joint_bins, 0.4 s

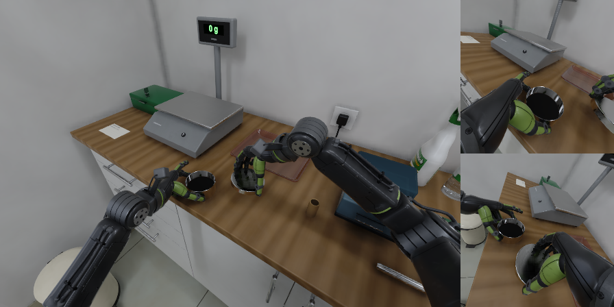R joints 52 41 -39 111 58 -80 36, 506 -139 79, -4 23 -97, 95 31 4, 90, tips 13 -7 125, 22 98 125, 5 99 125, -12 93 122, -27 93 108. L joints 29 18 -32 105 29 -56 67, 552 5 22, 16 -77 -61, -98 -17 -4, 96, tips 16 -4 126, 27 -143 97, 6 -98 125, -10 -40 58, -21 -40 52. Torso joints 405. Camera 108 -17 487, 78 -14 -61, -18 -98 0

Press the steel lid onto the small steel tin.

145 95 123 87 125 132 131 198 128 128 128 128 128 128 128 128 128 128 128 128 128 128 128 128 128 128 129 128 128 128 228 128 128 128 128 128 128 128 128 128 128 128 128 128 128 128 128
